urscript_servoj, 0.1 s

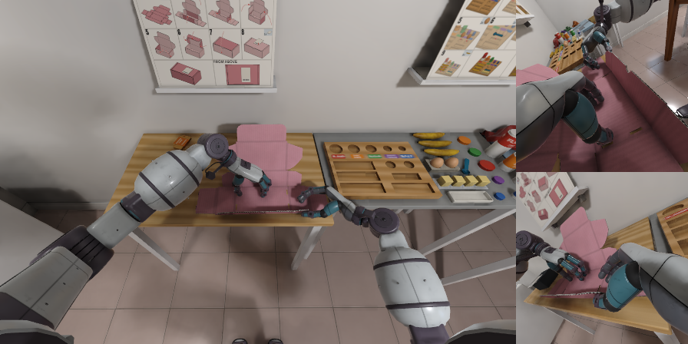R joints -1 22 4 106 87 -55 3, 505 -171 42, -5 91 -41, 100 6 1, 41, tips 21 27 153, 30 88 154, 6 88 155. L joints 45 30 -47 94 75 -75 -48, 573 27 24, -9 -2 -100, 0 100 -2, 70, tips 21 -13 153, 30 -103 155, 5 -103 154. Torso joints 546. Base. Head 0 52. Camera 128 1 719, 62 0 -79, 0 -100 0
servoj([-0.0125, 0.3877, 0.0638, 1.8431, 1.5166, -0.9596, 0.0472]) # right
rq_move(167) # right
set_thumb([0.021, 0.027, 0.153]) # right
set_index([0.030, 0.088, 0.154]) # right
set_middle([0.006, 0.088, 0.155]) # right
servoj([0.7775, 0.5199, -0.8158, 1.6463, 1.3104, -1.3024, -0.8429]) # left
rq_move(105) # left
set_thumb([0.021, -0.013, 0.153]) # left
set_index([0.030, -0.103, 0.155]) # left
set_middle([0.005, -0.103, 0.154]) # left
set_torso([0.546])
set_base([0.000, 0.000, 0.0000])
set_head([0.0005, 0.9073])

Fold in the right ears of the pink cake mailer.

servoj([0.0706, 0.3837, 0.0300, 1.7832, 1.4951, -0.9597, 0.0674]) # right
rq_move(168) # right
set_index([0.030, 0.089, 0.155]) # right
servoj([0.7742, 0.5129, -0.8190, 1.6163, 1.3235, -1.3031, -0.8714]) # left
rq_move(101) # left
set_thumb([0.018, -0.013, 0.153]) # left
set_middle([0.006, -0.108, 0.156]) # left
set_torso([0.545])
set_base([0.000, 0.000, -0.0003])
set_head([-0.0016, 0.9075])
